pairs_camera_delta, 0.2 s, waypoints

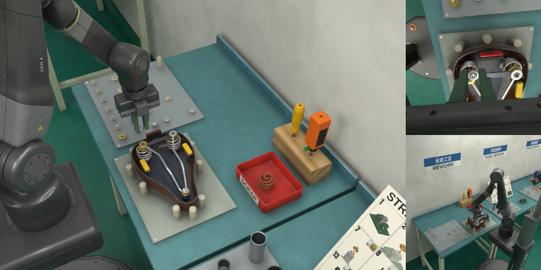R -174 -25 1222, 1 70 72, 89 -33 31, 16. Base. Camera 1002, -1 -70 -72

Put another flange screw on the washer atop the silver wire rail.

position x=+1 y=+17 z=-15 rotation rx=-0.2 ry=+0.1 rz=-0.1 grip=-6 | base forward=+0 left=+0 turn_left=+0.0
